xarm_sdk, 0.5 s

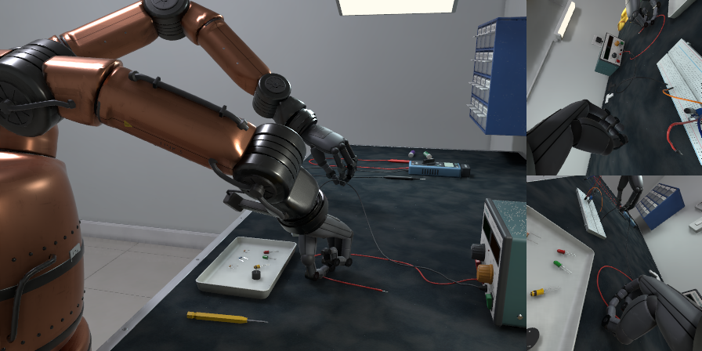R 690 -56 -3, 3 3 -100, 50 86 4, 0, tips 15 32 90, 16 42 91, 6 37 57, -9 35 51. L 667 248 64, 34 19 -92, -83 52 -20, 4, tips 13 -31 104, 18 -48 105, 3 -48 105, -11 -48 102. Camera 789 -686 301, -28 93 -24, 96 28 -1
right.set_servo_cartesian([689.7, -56.5, -2.7, 177.7, 0.9, 149.8])
right.set_gripper_position(0)
right.move_thumb(14.7, 32.2, 90.2)
right.move_index(16.1, 42.0, 91.1)
right.move_middle(5.6, 36.8, 57.4)
right.move_ring(-8.7, 34.7, 51.3)
left.set_servo_cartesian([667.3, 247.9, 64.1, -167.7, 19.4, -117.6])
left.set_gripper_position(47)
left.move_thumb(12.6, -30.6, 104.5)
left.move_index(17.8, -47.9, 105.1)
left.move_middle(3.1, -47.6, 104.9)
left.move_ring(-10.6, -48.3, 102.5)

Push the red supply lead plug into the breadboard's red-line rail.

right.set_servo_cartesian([692.4, -20.2, 3.9, 177.8, 0.8, 144.7])
right.set_gripper_position(6)
right.move_thumb(14.8, 35.5, 87.9)
right.move_index(16.3, 39.1, 88.8)
right.move_middle(5.6, 36.9, 57.5)
right.move_ring(-8.7, 35.0, 50.9)
left.set_servo_cartesian([667.4, 248.0, 64.0, -167.7, 19.4, -117.6])
left.set_gripper_position(53)
left.move_thumb(12.8, -29.8, 104.4)
left.move_middle(3.1, -48.1, 105.1)
left.move_ring(-10.6, -48.9, 102.5)
